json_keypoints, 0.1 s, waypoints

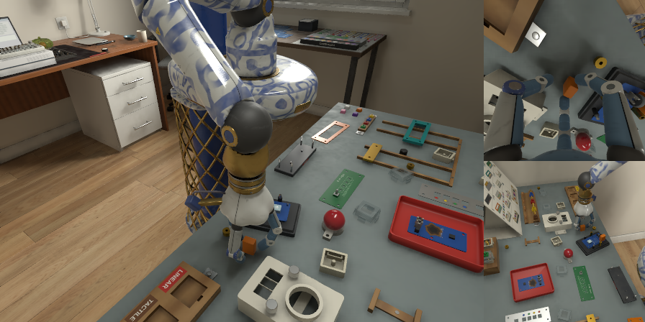R 410 -310 29, -1 0 -100, -43 90 0, 40, tips 0 -28 147, 24 14 147, -24 14 147. Base. Camera 709 -555 480, -65 52 -56, 63 78 -2
{"arm": {"points": [411.5, -310.5, 149.1, 423.3, -337.4, 29.0, 397.4, -283.6, 29.2], "thumb": [0.0, -28.0, 146.5], "index": [23.9, 14.1, 146.8], "middle": [-24.1, 14.0, 146.7]}, "base": [0.0, 0.0, 0.000]}

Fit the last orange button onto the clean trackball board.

{"arm": {"points": [411.3, -310.5, 148.5, 422.0, -335.2, 28.4, 398.3, -285.9, 28.6], "thumb": [0.0, -28.2, 147.2], "index": [19.9, 12.0, 148.6], "middle": [-21.9, 11.9, 147.9]}, "base": [-0.3, -0.2, 0.000]}
